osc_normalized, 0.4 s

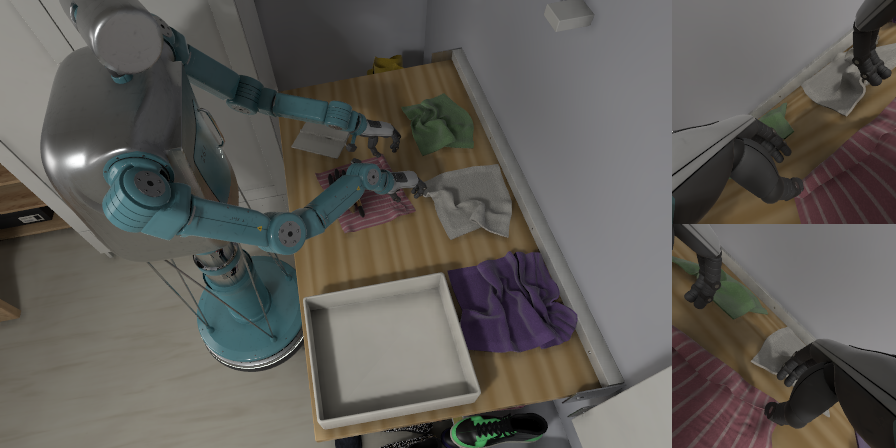R 606 -37 831, 13 6 -99, 99 11 13, 35, tips 15 22 124, 21 72 125, 4 72 125. L 590 144 831, 14 -3 -99, -98 -13 -13, 35, tips 15 -22 124, 21 -72 126, 4 -72 125. Base. Camera 372 -790 1915, 1 55 -84, 98 -18 -11

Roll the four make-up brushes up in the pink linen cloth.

[-0.256, -0.021, 0.151, 0.002, -0.012, -0.002, 0.25, 0.000, 0.000, 0.000, 0.000, 0.000, 0.000, 0.000, 0.000, 0.000, -0.264, 0.012, 0.148, 0.004, -0.017, 0.000, 0.27, 0.000, 0.000, 0.000, 0.000, 0.000, 0.000, 0.000, 0.000, 0.000, 0.000, 0.000, 0.000]
